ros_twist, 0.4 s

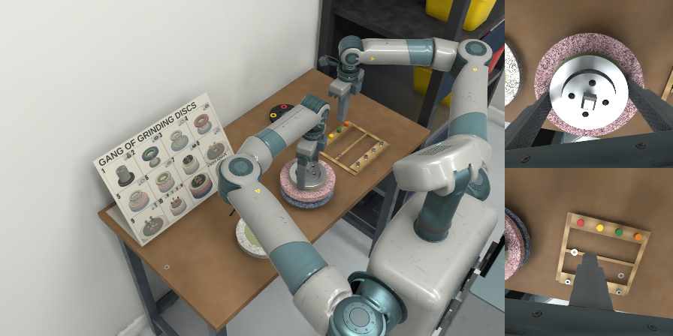R 533 -456 148, 0 0 -100, 0 -100 0, 0. L 503 -231 88, 0 0 -100, 27 -96 0, 115. Base. Camera -75 694 1275, 45 -51 -73, -77 -64 -2

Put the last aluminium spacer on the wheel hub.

right_twist: {linear: {x: 0.000, y: 0.000, z: 0.000}, angular: {x: 0.00, y: 0.00, z: 0.00}}
right_gripper: {position: 0.000}
left_twist: {linear: {x: 0.001, y: -0.001, z: -0.007}, angular: {x: 0.00, y: 0.00, z: 0.00}}
left_gripper: {position: 0.105}
cmd_vel: {linear: {x: 0.000, y: 0.000}, angular: {z: 0.000}}
